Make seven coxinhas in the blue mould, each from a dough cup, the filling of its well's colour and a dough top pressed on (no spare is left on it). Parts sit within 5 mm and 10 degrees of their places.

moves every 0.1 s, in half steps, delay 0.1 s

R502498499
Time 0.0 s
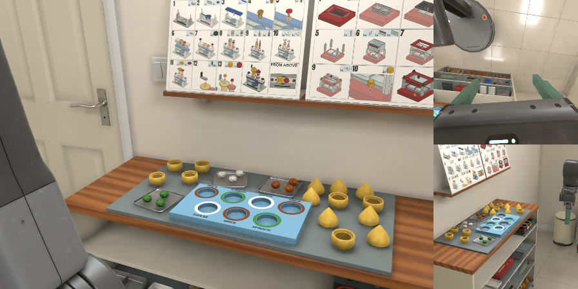C521 R368569394500600500402500522110e435479337

B505502500
B517505500
B532510500
B542513500
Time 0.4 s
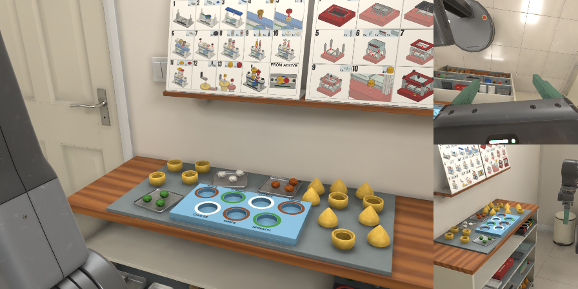C521 R368568398500600501402500522110e435479340

B544514500
B537511501
B523507501
hold
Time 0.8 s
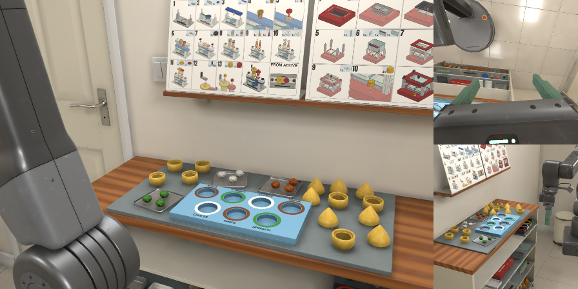C521 R366569418500600500402500522110e433479359

hold
R501498494
hold
hold
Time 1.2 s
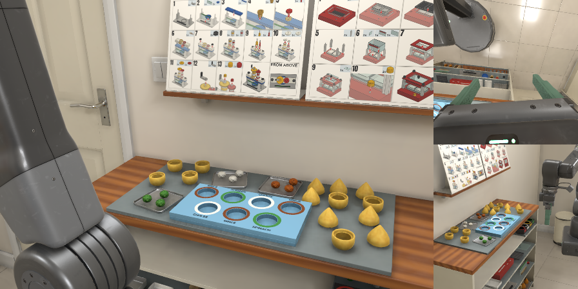C521 R366569416500600500402500522110e433479361

hold
hold
R515500516500500500460
R531500537500502500460
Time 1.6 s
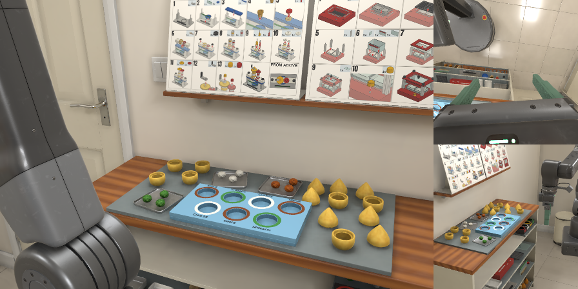C521 R366569417500600500402500522110e433479361

R546502558502504499460
R556504573503504501500
R561504582503504501460
R564502582503506498475
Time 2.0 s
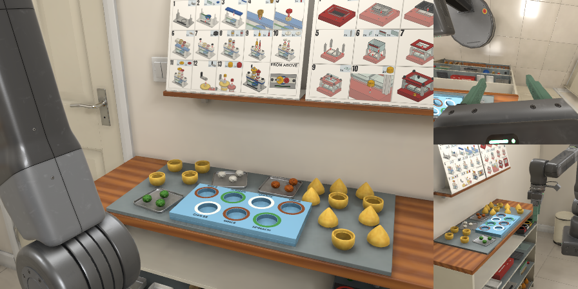C521 R377570431500600501403500524072e434480364

R564502582503506498500
R564502582503504498500
R567504583503504498500
R566502581504504500500
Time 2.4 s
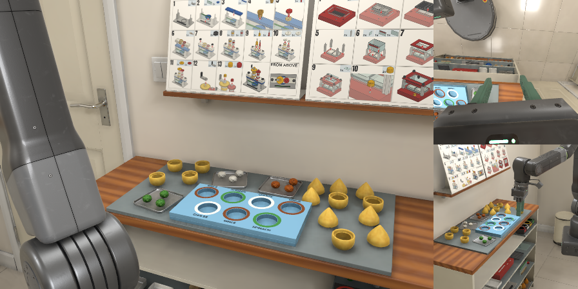C521 R390570449501600502404501528057e434481371

R564502582504504500500
R564502582502506499500
R564504582502506499500
R564504582504504500500
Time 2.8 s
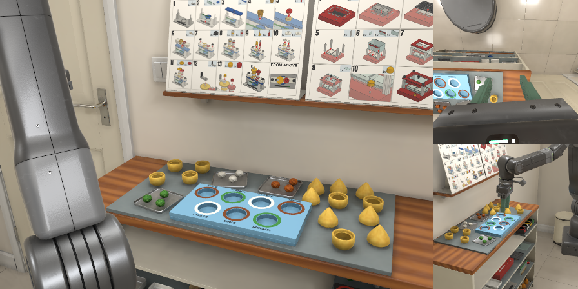C521 R404571468502600504405500532057e434484382

R563502581504504500500
R563502581503504498500
R563502581503504498500
R565502580503506498500
